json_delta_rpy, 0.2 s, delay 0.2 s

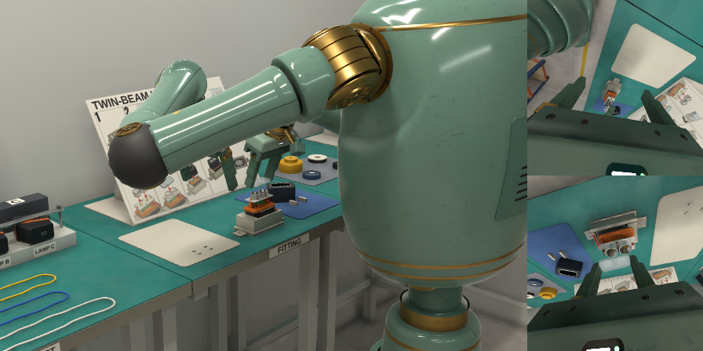R 446 -5 111, 36 -1 -93, 0 100 -1, 51. L 394 195 170, 6 -35 -93, 98 17 0, 99. Base. Camera -591 1109 605, 64 -70 -31, -74 -68 0

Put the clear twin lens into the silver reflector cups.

{"right": {"grip": 0.43}}
